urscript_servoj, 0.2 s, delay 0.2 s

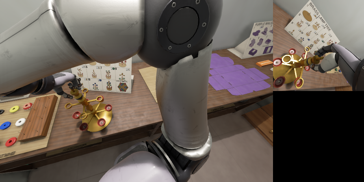R joints 156 -1 59 96 -56 -84 113, 413 66 271, 0 0 -100, 74 -67 -1, 31, tips 11 17 104, 19 60 105, 5 61 105, -9 36 47. Torso joints 694. Base. Head -31 54. Camera 113 -38 557, 51 -30 -81, -51 -86 0
servoj([2.7229, -0.0140, 1.0259, 1.6772, -0.9844, -1.4661, 1.9755])
rq_move(158)
set_thumb([0.011, 0.017, 0.104])
set_index([0.019, 0.060, 0.105])
set_middle([0.005, 0.061, 0.105])
set_ring([-0.009, 0.036, 0.047])
set_torso([0.694])
set_base([0.000, 0.000, 0.0000])
set_head([-0.5382, 0.9411])

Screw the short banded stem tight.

servoj([2.5961, 0.4022, 1.1606, 1.9720, -1.2791, -1.0424, 1.1936])
rq_move(175)
set_thumb([0.012, 0.022, 0.104])
set_index([0.019, 0.059, 0.105])
set_middle([0.005, 0.058, 0.105])
set_ring([-0.008, 0.034, 0.056])
set_torso([0.695])
set_base([0.000, 0.000, -0.0002])
